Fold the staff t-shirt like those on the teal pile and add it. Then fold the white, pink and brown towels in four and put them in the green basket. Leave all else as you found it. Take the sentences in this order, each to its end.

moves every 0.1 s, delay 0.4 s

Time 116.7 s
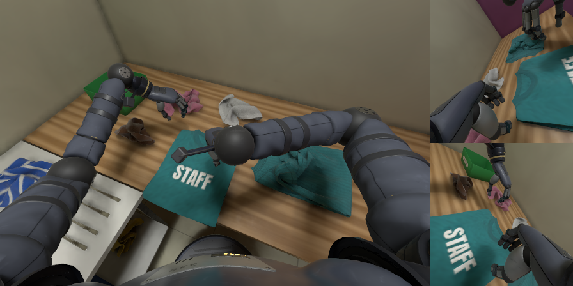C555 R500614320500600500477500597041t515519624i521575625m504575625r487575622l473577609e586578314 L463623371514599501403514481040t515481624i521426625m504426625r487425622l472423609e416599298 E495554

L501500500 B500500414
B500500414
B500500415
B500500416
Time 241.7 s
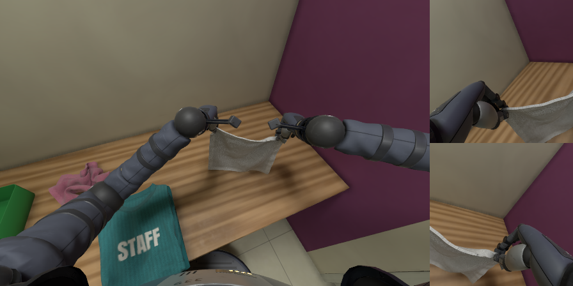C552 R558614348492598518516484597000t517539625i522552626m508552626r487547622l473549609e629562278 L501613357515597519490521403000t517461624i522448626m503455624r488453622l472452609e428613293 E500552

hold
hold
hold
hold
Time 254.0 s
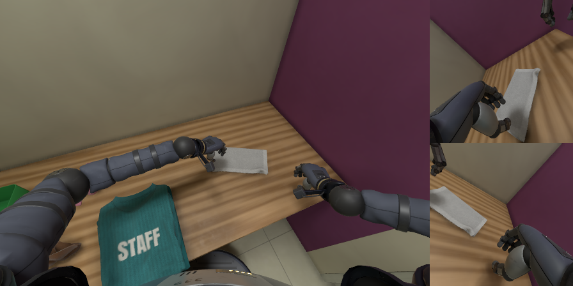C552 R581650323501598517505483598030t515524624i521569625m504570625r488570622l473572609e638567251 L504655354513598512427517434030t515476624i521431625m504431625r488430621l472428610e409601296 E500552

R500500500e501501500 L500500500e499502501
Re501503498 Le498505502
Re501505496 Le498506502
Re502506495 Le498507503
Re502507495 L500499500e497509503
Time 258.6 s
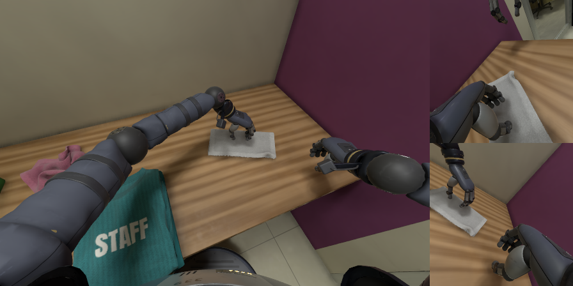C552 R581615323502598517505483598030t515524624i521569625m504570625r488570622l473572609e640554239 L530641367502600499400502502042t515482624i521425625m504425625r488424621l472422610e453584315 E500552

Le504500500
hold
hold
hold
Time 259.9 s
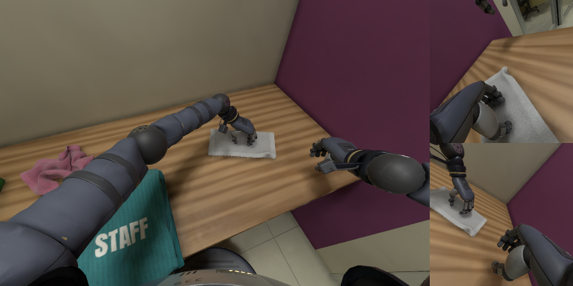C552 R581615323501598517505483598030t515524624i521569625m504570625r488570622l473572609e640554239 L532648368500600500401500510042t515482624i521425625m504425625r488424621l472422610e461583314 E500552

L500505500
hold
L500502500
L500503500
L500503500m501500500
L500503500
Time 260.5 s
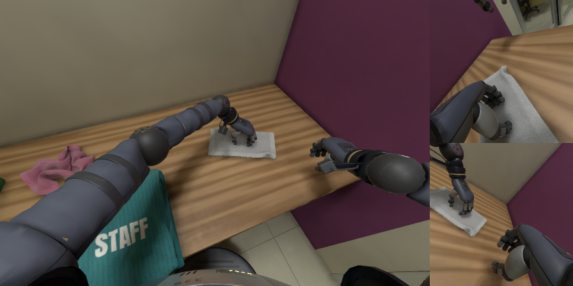C552 R581615323502598517505483598030t515524624i521569625m504570625r488570622l473572609e640554239 L532650368500600500401500510042t515482624i521425625m504425625r488424621l472422610e462583313 E500552

L500504500
hold
hold
Lt500496500i500503500m500504500r500504500l500502500
L499504500t500495500i500504500r500505500l500503500
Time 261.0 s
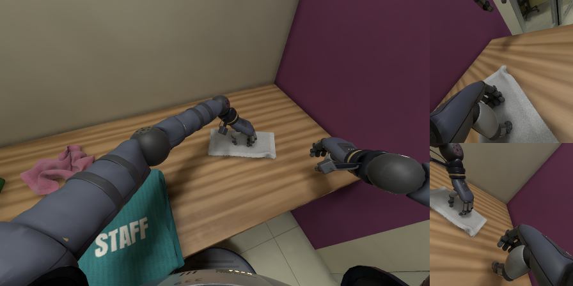C552 R581615323502598517505483598030t515524624i521569625m504570625r488570622l473572609e640554239 L532650369500600501401500510042t515482624i521425625m504425625r488424621l472422610e463583313 E500552

Li500504500m500505500r500505500
L499505500t500495500i500504500m500505500r500505500l500503500
Li500504500r500505500l500504500
Lt500495500i500504500m500505500r500505500
Lt500495500i500504500m500505500r500505500l500504500
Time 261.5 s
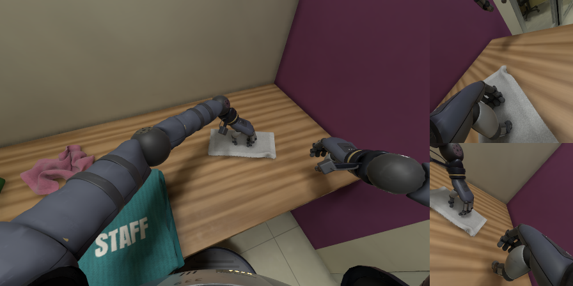C552 R581615323501598517505483598030t515524624i521569625m504570625r488570622l473572609e640554239 L532651369501600501401501510037t515480624i521428625m504428625r488428621l472424610e463583313 E500552

Lt500495500i500504500m500505500r500505500l500505500
Lt500494500i500504500m500505500r500505500l500506500
Lt500494500i500504500m500505500r500505500l500506500
Lt500493500i500505500m500505500r500505500l500506499
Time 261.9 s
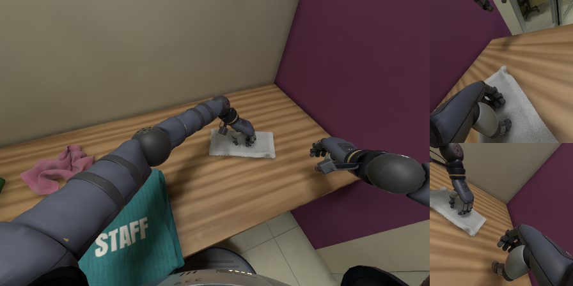C552 R581615323502598517505483598030t515524624i521569625m504570625r488570622l473572609e640554239 L532651369501600501401501510031t515478625i521431625m504432625r488433621l472428610e463583313 E500552

Lt500493499i500505500m500505500r500505500l500507499
Lt500492499i500505500m500505500r500505500l500506500
Lt501492499i500505500m500505500r500505500l501505500
Li500505500m500506500r500505500l501505500
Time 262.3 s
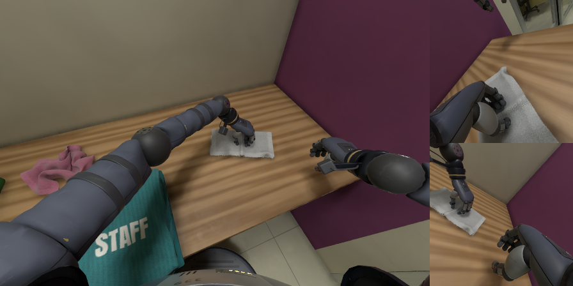C552 R581615323502598517505482598030t515524624i521569625m504570625r488570622l473572609e640554239 L532651369501600501401501510021t515473625i521436625m504437625r488440622l472435610e463583313 E500552

Lt501498500i500506500m500506500r500505500l500505500
Li500507499m500507499r500505500l500505500
Li500508499m500502499r500505500l500505500
L497506500499500501500i500508499l500505500
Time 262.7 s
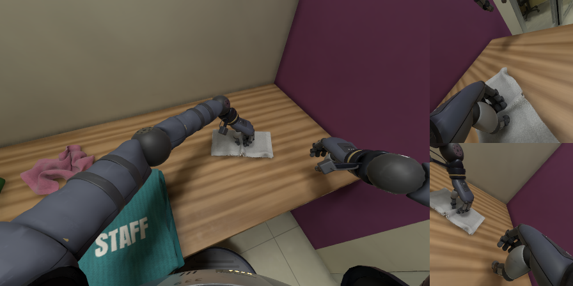C552 R581615323502598517505483598030t515524624i521569625m504570625r488570622l473572609e640554239 L532650369501600501401501510012t514468625i521441626m504442626r488446622l472443609e463583313 E500552

Lt501494499i500505499m500502499r500501499l500502500
L497505500t502479494i499510496m500507498r500501499l500501500
Lt504464485i498517491m500511495
Lt506455477i498522488m501514493
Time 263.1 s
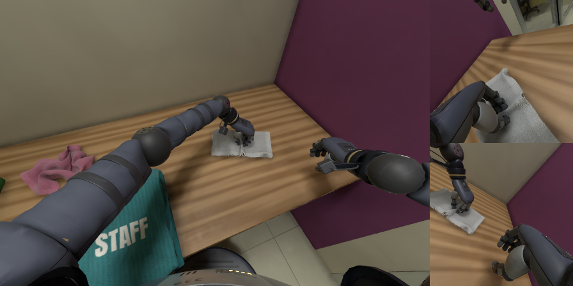C552 R581615323501598517505483598030t515524624i521569625m504570625r488570622l473572609e640554239 L532650369501600501401501510010t515470625i522445627m504445626r487452622l472449609e463583313 E500552

L498505500t506456477i498522488
Lm501513494
hold
L499506499
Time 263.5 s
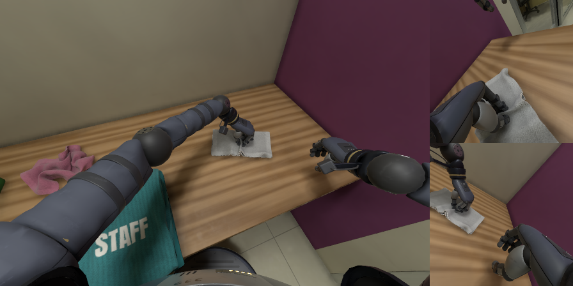C552 R581615323501598517505483598030t515524624i521569625m504570625r488570622l473572609e640554239 L532650369500600500401500510005t514467625i520448626m504447625r487452622l472451609e464583313 E500552

hold
Lm500513494
hold
hold
L498505499
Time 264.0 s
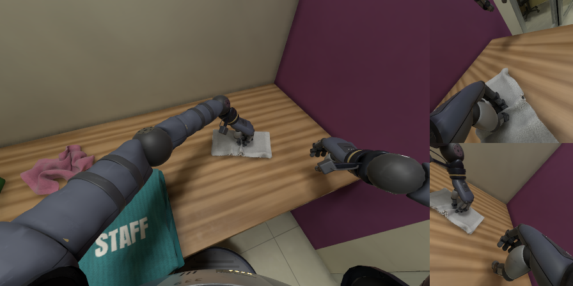C552 R581615323502598517505482598030t515524624i521569625m504570625r488570622l473572609e640554239 L532651369500600500401500510003t515465625i521447626m505447625r487452622l472451609e464583313 E500552

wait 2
L499506500i497524488
hold
L498505500
hold
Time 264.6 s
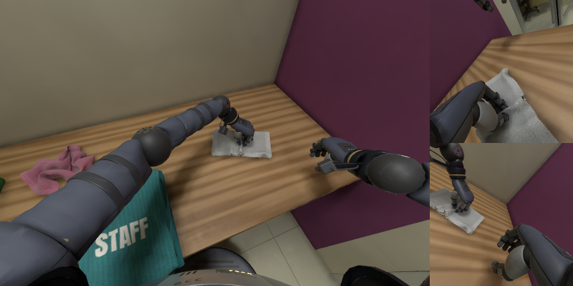C552 R581615323502598517505483598030t515524624i521569625m504570625r488570622l473572609e640554239 L532650369500600500401500510003t515465624i521447626m505447626r487452622l472451609e463583313 E500552

hold
hold
hold
hold
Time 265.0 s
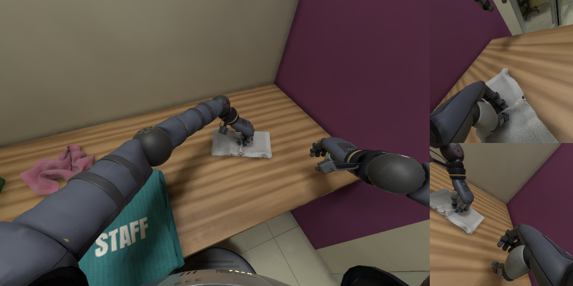C552 R581615323502598517505483598030t515524624i521569625m504570625r488570622l473572609e640554239 L532650369500600500401500510003t515465625i522447626m505447626r487452622l472451609e464583313 E500552

L499499500
L499496499
L499492500t505458478
L499486500
L499482500m501513493
L499482500
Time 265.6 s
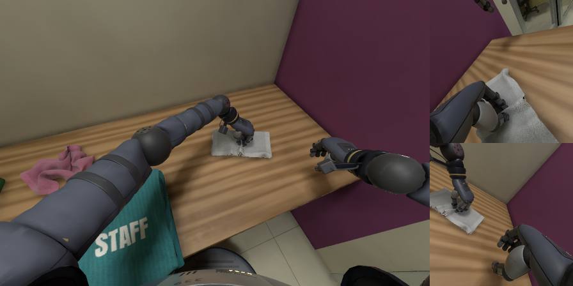C552 R581615323501598517505483598030t515524624i521569625m504570625r488570622l473572609e640554239 L532649368500600500401500510003t515465624i522447626m504447626r487452622l472451609e462583313 E500552

L500482500m499514493
L499483500m496513494
L499486500
L500490500e497490504
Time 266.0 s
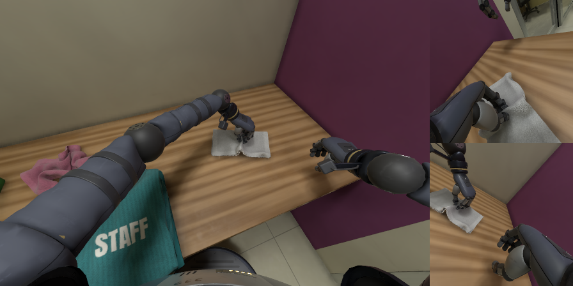C552 R581615323501598517505483598030t515524624i521569625m504570625r488570622l473572609e640554239 L532643368500600500401500510002t516465625i522446626m509448626r487452622l472451609e458581315 E500552

L500494500e498492503
L500498500500500501500
hold
hold
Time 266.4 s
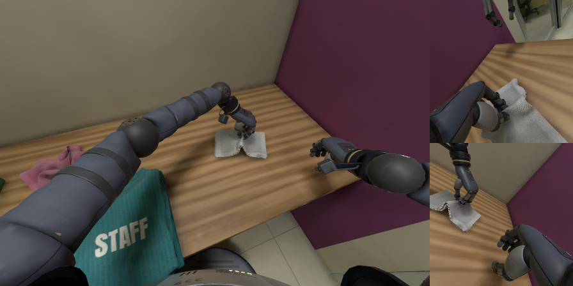C552 R581615323502598517505483598030t515524624i521569625m504570625r488570622l473572609e640554239 L532636369500600500401500510003t516465625i522446626m507448626r487452622l472451609e456577316 E500552

hold
L499499500
L500492500
L500483500
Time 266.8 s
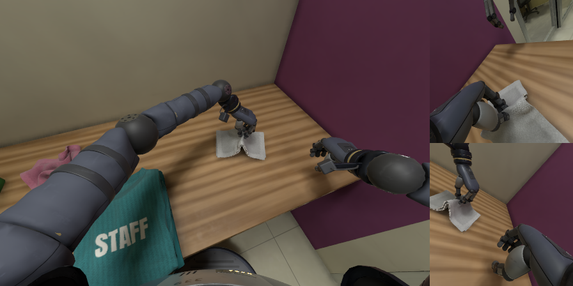C552 R581615323501598517505483598030t515524624i521569625m504570625r488570622l473572609e640554239 L531636369499600500401499510002t516465625i522446626m507448626r487452622l472451609e456576317 E500552

L500476500
L500472500
L500469500e495481505
L500468500500500499500e494481505
L499469500500498499500e491482504
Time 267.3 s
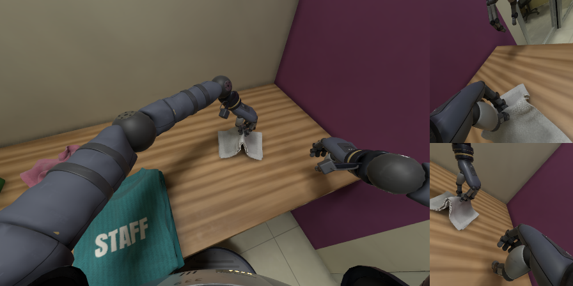C552 R581615323501598517505483598030t515524624i521569625m504570625r488570622l473572609e640554239 L531629369499600500401499510002t516465625i522446626m507448626r487452622l472451609e454573318 E500552

L498471500500496500500
L495472501500494500500
L491474502499492500500
L487477503499491500500
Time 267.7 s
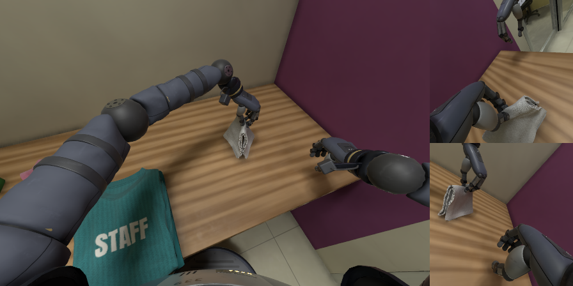C552 R581615323501598517505483598030t515524624i521569625m504570625r488570622l473572609e640554239 L532616369500600500400500509002t516465625i522446626m507448626r487452622l472451609e451566320 E500552

L485480504500492500500
L484484504500493500500
L484486504500493500500
L486490504500494500500
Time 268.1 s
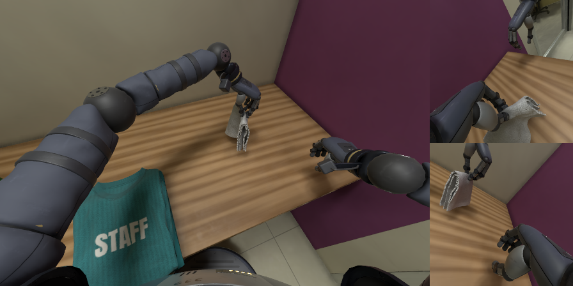C552 R581615323501598517505483598030t515524624i521569625m504570625r488570622l473572609e640554239 L528604370500600499400500498003t515465625i522446626m507448626r487452622l472451609e445560320 E500552

L489493503500496500500
L494497502500498500500e493493499
L497499501m498514493e496495499
hold
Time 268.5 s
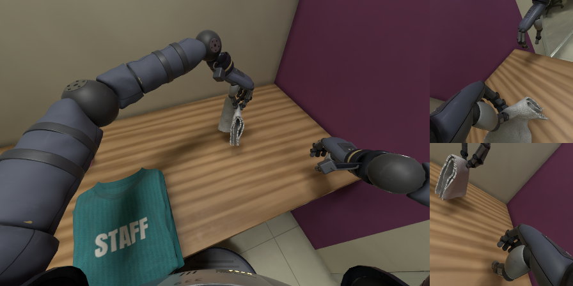C552 R581615323501598517505483598030t515524624i521569625m504570625r488570622l473572609e640554239 L522598371500600500401500488002t515465625i522447626m507447626r487452622l472451609e438557320 E500552

L500501499
hold
hold
hold
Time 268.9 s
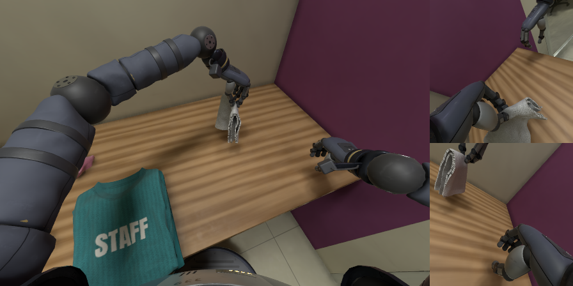C552 R581615323502598517505483598030t515524624i521569625m504570625r488570622l473572609e640554239 L520597372500600500401500486002t515465625i522447626m507447626r487452622l472451609e436555320 E500552

hold
hold
hold
hold
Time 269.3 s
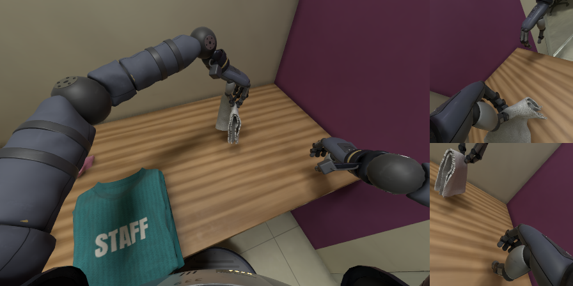C552 R581615323502598517505483598030t515524624i521569625m504570625r488570622l473572609e640554239 L520597372500600500401500486002t515465625i522447626m507447626r487452622l472451609e436555320 E500552

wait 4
E511497
E534491
E567483
E600475
E627468
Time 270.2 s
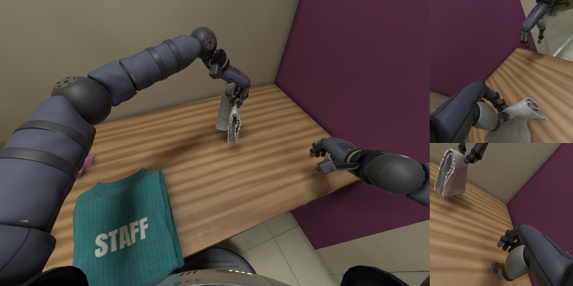C552 R582615322502598517506483598030t515524624i521569625m504570625r488570622l473572609e640554238 L521597372500600500401500487002t515465625i522447626m507447626r487452622l472451609e437555321 E500551

E642464
E645463
E634466
E610472
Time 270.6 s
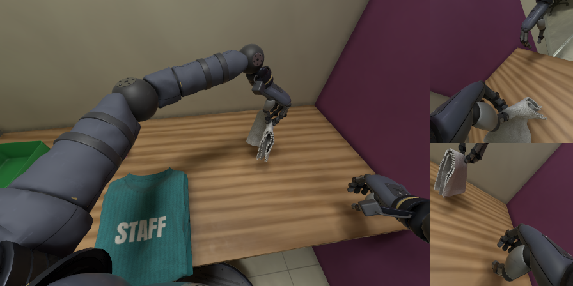C547 R608616287508598516540483590030t515524624i521569625m504570625r488570622l473572609e633555188 L569599355500600500403500523002t515465625i522447626m507447626r487452622l472451609e472557337 E521546

E577480
hold
hold
hold
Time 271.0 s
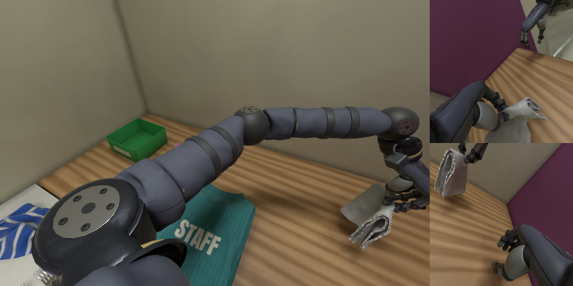C539 R621619224514598510580483557030t515524624i521569625m504570625r488570622l473572609e592558126 L621601303500600500428500569002t515465625i522447626m507447626r487452622l472451609e529560336 E551539

hold
hold
hold
hold
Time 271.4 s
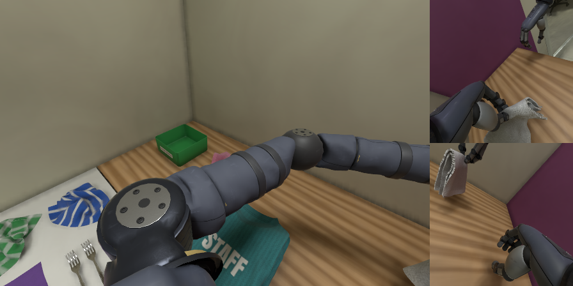C536 R617620200516598507590483540030t515524624i521569625m504570625r488570622l473572609e570559110 L633602277500600500443500582002t515465625i522447626m507447626r487452622l472451609e549561328 E563536

L496499506500497500500
L492497512500494500500
L489495516500493500500
L488495517501493501500
L488495518501492501500
L487495518501492501500
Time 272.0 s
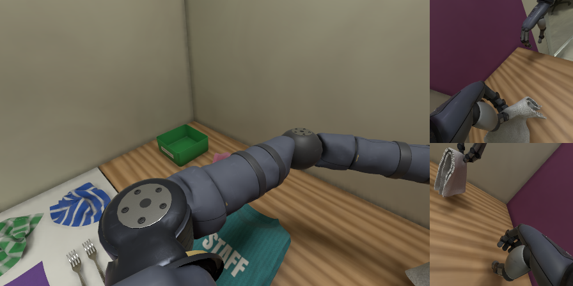C536 R617620200516598507590483540030t515524624i521569625m504570625r488570622l473572609e569559110 L632602279500600500440500580002t515465625i522447626m507447626r487452622l472451609e547560331 E563535

L486494519500492501500
L485494520500491501500
L485494522501490501500e480491518
L484494523501490501500e480488517
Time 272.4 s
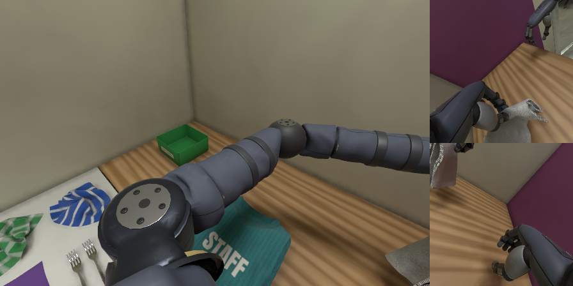C536 R617620200516598507590483540030t515524624i521569625m504570625r488570622l473572609e569559110 L627600287499600501431498572002t514465625i522447626m507447626r487452622l472451609e541558339 E563535

L483494523501490501500
L482494524501489502500
L481494525501489502500
L480494526501488501500
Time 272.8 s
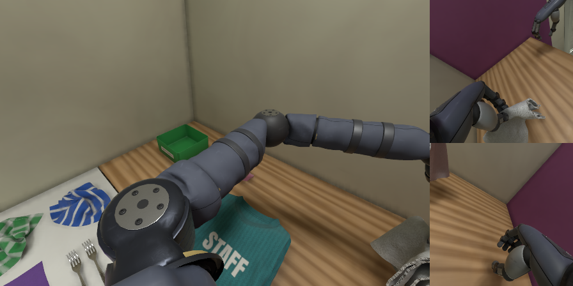C536 R617620200516598507590483540030t515524624i521569625m504570625r488570622l473572609e569559109 L621597294497600502423497563002t514465625i522447626m507447626r487452622l472451609e535556344 E563535

L479494527501488501500
L479494527501487501500
L478495528501487502500
L477496528501487502500e472493512
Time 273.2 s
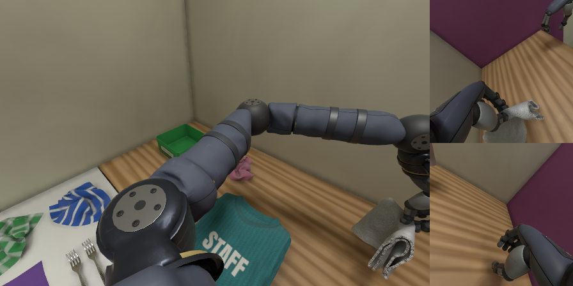C536 R617619200516598507590483540030t515524624i521569625m504570625r488570622l473572609e569559109 L612594307495600502412495548002t513465625i522448626m507447626r487452622l472451609e523552353 E563535

L476497529501486502500e471493511
L475498529501486502500e470495510
L474498530500485502500
L474498530500484502500
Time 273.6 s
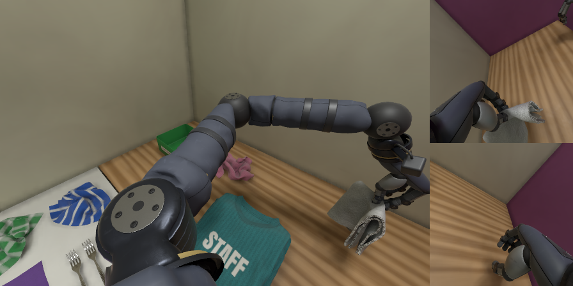C536 R617620200516598507590483540030t515524624i521569625m504570625r488570622l473572609e569559109 L602592318493600502405493530002t512465624i522448626m507447626r487451622l472451609e511550359 E563535

L473498531500484502500
L473498531499484502500
L472498531499484502500
L472499532500484502500
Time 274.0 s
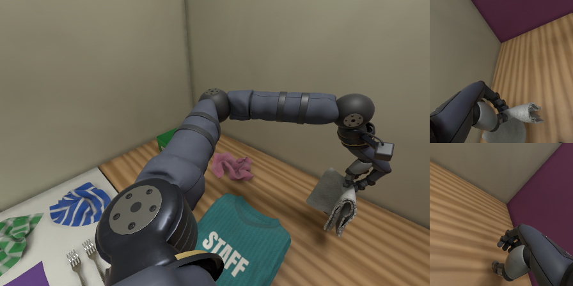C536 R617620200516598507590483540030t515524624i521569625m504570625r488570622l473572609e569559109 L591591331490600500401490508002t511465624i522449626m507447626r487451622l472451609e498549363 E563535

L471499533500483502500
L471499533499482502500e471499500
L470498532499483502500r502507497
L470498532500483502500
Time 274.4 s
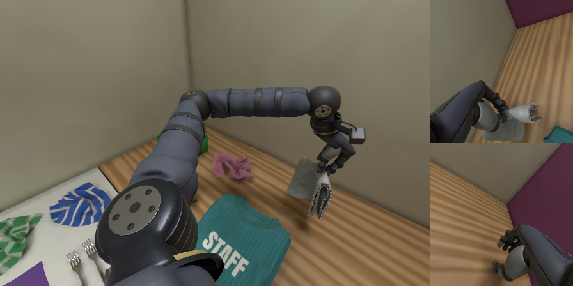C536 R617620200516598507590483540030t515524624i521569625m504570625r488570622l473572609e569559109 L579590345488599497402488484002t510465624i522449626m507447626r487451622l472451609e484550365 E563535

L469499532500483503500
L469500532499482503500
L469500533499482502500
L469499532500482502500
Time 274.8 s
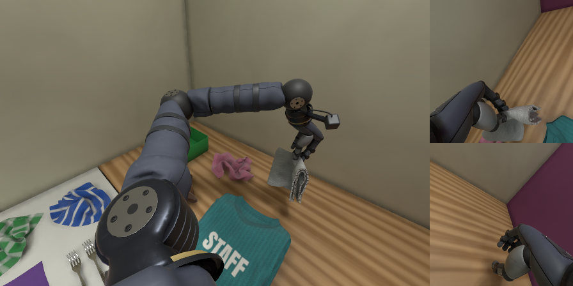C536 R617620200516598507590483540030t515524624i521569625m504570625r488570622l473572609e569559109 L568589357487599493408486463001t509465624i522450625m507447626r487451622l472451609e475551365 E563535

L468499531500483502500
L468500531500483502500
L467501530499482502500
L467500530499482502500
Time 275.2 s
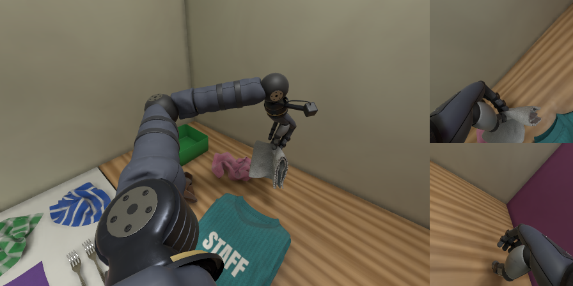C536 R617620200516598507590483540030t515524624i521569625m504570625r488570622l473572609e569559109 L553589372487598488424482438001t508465624i522450625m507447627r487452622l472451609e461554363 E563535

L467500529499482502500
L467500528499483501500
L467501528499483501500
L467500527499483501500
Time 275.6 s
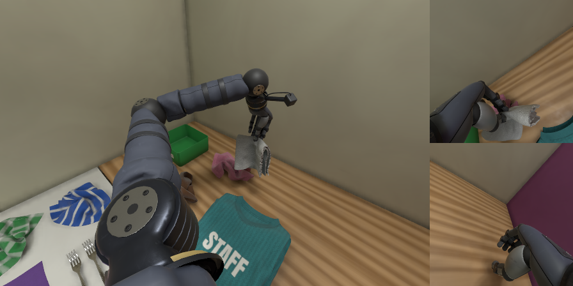C536 R617620200516598507590483540030t515524624i521569625m504570625r488570622l473572609e569559109 L539588386488598483443479420001t508465624i522451625m507447627r487452622l472451609e453556361 E563535

L467500527499483500500i497519490
L467501526499483500500
L468501526499483501500
L469500525499483501500
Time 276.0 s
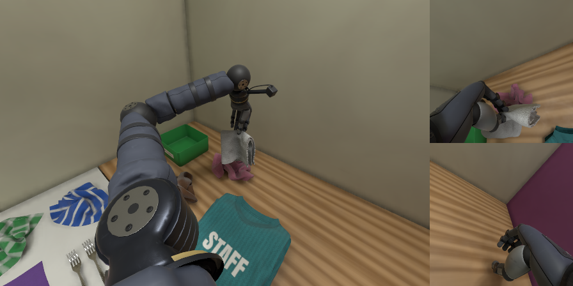C536 R617620200516598507590483540030t515524624i521569625m504570625r488570622l473572609e569559109 L525588397492597479466477409000t507465624i522452625m507447627r487451622l472451609e447557358 E563535

L469500524499484500500
L469500524499485500500
L470500523499485501500
L471501522500485501500
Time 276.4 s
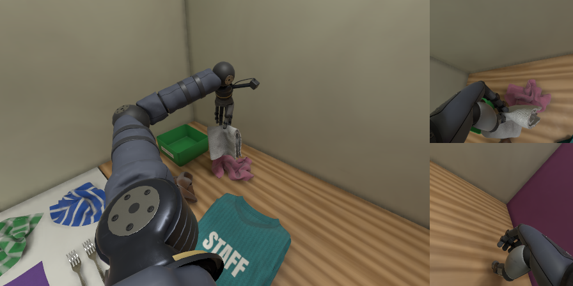C536 R617620200516598507590483540030t515524624i521569625m504570625r488570622l473572609e569559109 L511588409498597475489475404000t506465624i521453624m507447627r487451622l472451609e443558357 E563535

L472501521500485501500
L473501520499486500500
L474500520499486500500
L474500520499486500500
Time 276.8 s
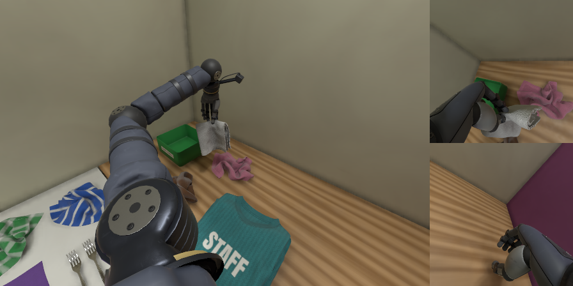C536 R617620200516598507590483540030t515524624i521569625m504570625r488570622l473572609e569559109 L498588419503597474511474404000t506465624i521453624m507447627r487451622l472451609e441558356 E563535

L475501518499487501500
L476501517500488500500
L478501516500488500500
L478502516500488500500
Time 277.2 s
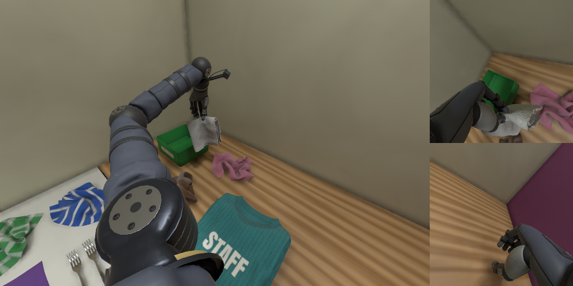C536 R617620200516598507590483540030t515524624i521569625m504570625r488570622l473572609e569559109 L487588427509596474531472409000t506464624i521453624m507447627r487451622l472451609e442558356 E563535

L479503515499489500500
L481503513500490500500
L488502507500494500500
hold
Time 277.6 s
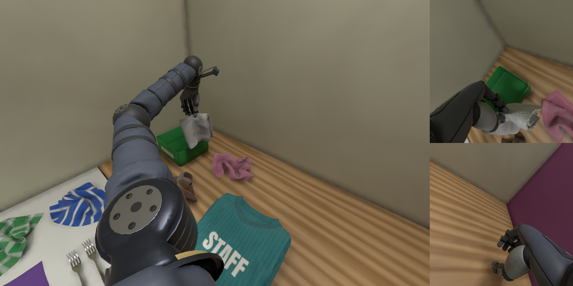C536 R617620200516598507590483540030t515524624i521569625m504570625r488570622l473572609e569559109 L477589435514596475547471416000t505464624i521454624m507446627r487451623l472451609e445558358 E563535

L500500500500499500500
hold
hold
hold
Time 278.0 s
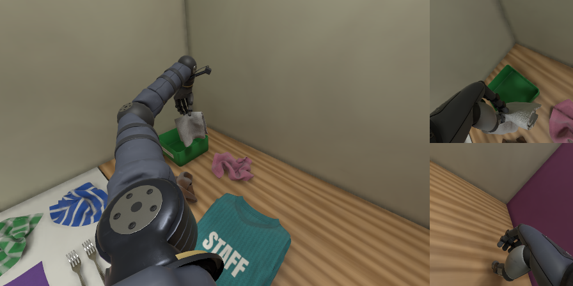C536 R617620200516598506590483540030t515524624i521569625m504570625r488570622l473572609e569559109 L472590438516596475554470421000t505464624i521454624m507446627r487451623l472451609e446557358 E563535

hold
L492501504500496500500
L485502509500492500500
L483502511499491500500
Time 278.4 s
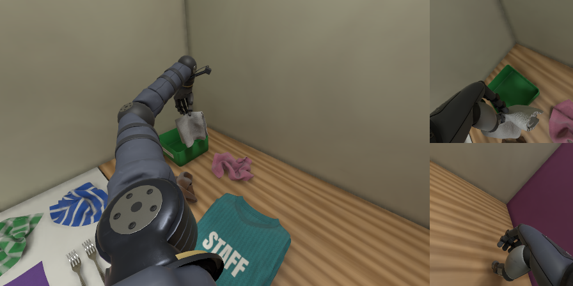C536 R617620200516598506590483540030t515524624i521569625m504570625r488570622l473572609e569559109 L472590438517596476554470421000t505464624i521454624m507446627r487451623l472451609e447557358 E563535

L484503511499491500500
L485503510500492500500
L487502508500493500500
L492501505
